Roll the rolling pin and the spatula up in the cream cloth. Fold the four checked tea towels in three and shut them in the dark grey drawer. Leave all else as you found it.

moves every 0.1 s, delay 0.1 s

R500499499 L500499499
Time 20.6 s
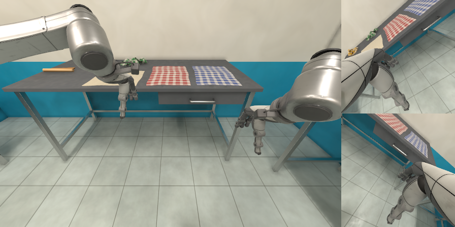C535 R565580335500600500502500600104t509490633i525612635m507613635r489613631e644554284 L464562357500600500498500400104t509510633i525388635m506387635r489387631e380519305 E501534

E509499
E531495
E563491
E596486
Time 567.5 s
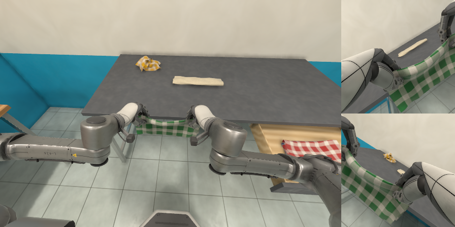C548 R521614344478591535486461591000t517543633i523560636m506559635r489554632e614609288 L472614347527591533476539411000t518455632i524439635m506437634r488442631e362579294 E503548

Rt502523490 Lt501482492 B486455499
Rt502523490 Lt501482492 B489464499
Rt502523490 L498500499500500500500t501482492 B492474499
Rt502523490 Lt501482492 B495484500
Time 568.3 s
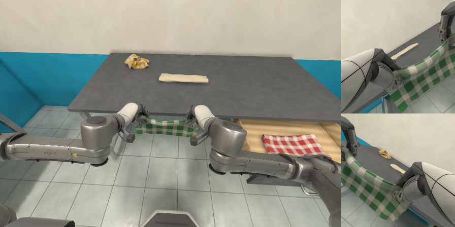C548 R521614344478591535486461591000t517543633i523560636m506559635r489554632e618609287 L472615347527591533477539411000t518455632i524439635m506437634r488442631e366579292 E503548

Rt502523490 Lt501482492 B500477501
Rt502523490 Lt501482492 B500471500
Rt502523490 Lt501482492 B500465500
Rt502523490 Lt501482492 B500460501
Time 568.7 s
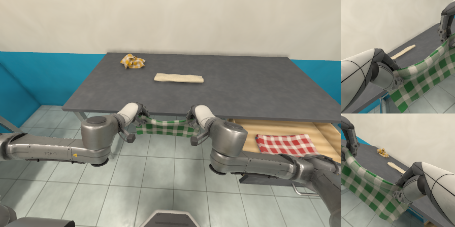C548 R522614344478591535486461591000t517543633i523560636m506559635r489554632e616609287 L472614347527591533476539411000t518455632i524439635m506437634r488442631e364579293 E503548

Rt502523490 Lt501482492 B499454501
Rt502523490 Lt501482492 B499449501
Rt502523490 Lt501482492 B500445501
Rt502523490 Lt501482492 B500441501
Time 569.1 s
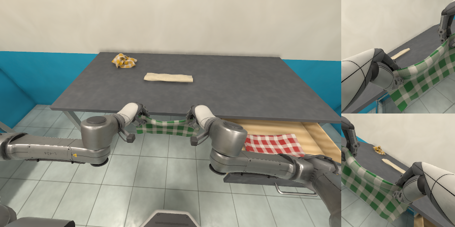C548 R522614344478591535486461591000t517543633i523560636m506559635r489554632e615609287 L472614347527591533476539411000t518455632i524439635m506437634r488442631e363579293 E503548

Rt502523490 Lt501482492 B500437501
Rt502523490 Lt501482492 B500434501
Rt502523490 Lt501482492 B500431501
Rt502523490 Lt501482492 B499429501
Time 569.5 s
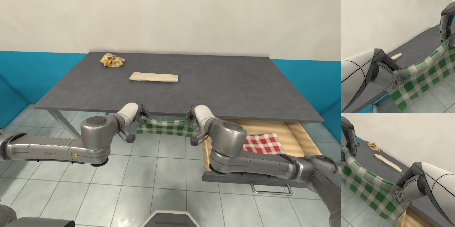C548 R521614344478591535486461591000t517543633i523560636m506559635r489554632e614609287 L472615347527591533476539411000t518455632i524439635m506437634r488442631e362579293 E503548

Rt502523490 Lt501482492 B499428502
Rt502523490 Lt501482492 B500427502
Rt502523490 Lt501482492 B500426501
Rt502523490 Lt501482492 B499426501
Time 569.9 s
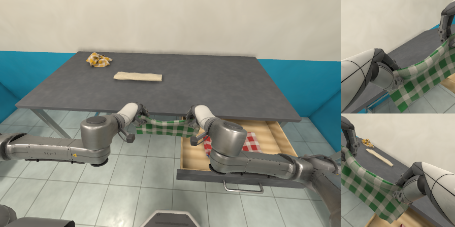C548 R521614344478591535486461591000t517543633i523560636m506559635r489554632e614609287 L472614347527591533476539411000t518455632i524439635m506437634r488442631e362579293 E503548

Rt502523490 Lt501482492 B499427501
Rt502523490 Lt501482492 B500429501
Rt502523490 Lt501482492 B500431501
Rt502523490 Lt501482492 B500433501
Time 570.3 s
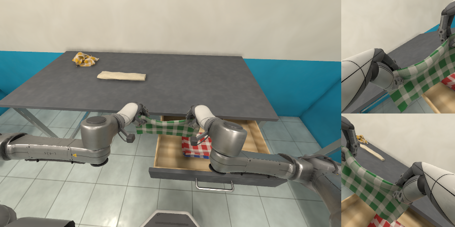C548 R521614344478591535486461591000t517543633i523560636m506559635r489554632e614609287 L472614347526591533476539411000t518455632i524439635m506437634r488442631e361579293 E503548

Rt502523490 Lt501482492 B500436501
Rt502523490 Lt501482492 B499440501
Rt502523490 Lt501482492 B499444501
Rt502523490 Lt501482492 B500448501
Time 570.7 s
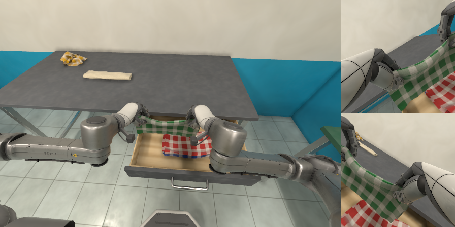C548 R521614344478591535486461591000t517543633i523560636m506559635r489554632e614609287 L472615346526591533476539411000t518455632i524439635m506437634r488442631e362579293 E503548

Rt502523490 Lt501482492 B500454501
Rt502523490 Lt501482492 B500459501
Rt502523490 Lt501482492 B500464501
Rt502523490 Lt501482492 B500470501
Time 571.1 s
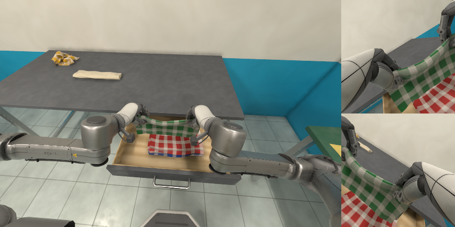C548 R521614344478591535486461591000t517543633i523560636m506559635r489554632e615609287 L472614347526591533476539411000t518455632i524439635m506437634r488442631e363579293 E503548

Rt502523490 Lt501482492 B500476500
Rt502523490 Lt501482492 B500482500
Rt502523490 Lt501482492 B500489500
Rt502523490 Lt501482492 B500495500
